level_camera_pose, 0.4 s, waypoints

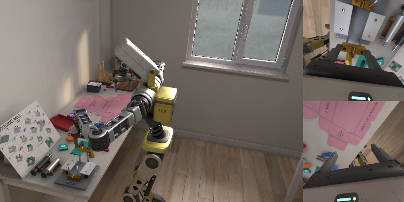R -170 841 1893, 1 100 0, 86 -1 52, 104. L -334 929 1252, 1 100 1, -97 0 22, 74. Base. Camera 1072, 3 44 90, 100 -6 0
R458710723501600500586499552104 L416732563501600501403500522074 B500500500

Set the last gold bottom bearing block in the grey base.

L416735563501600501403500522062
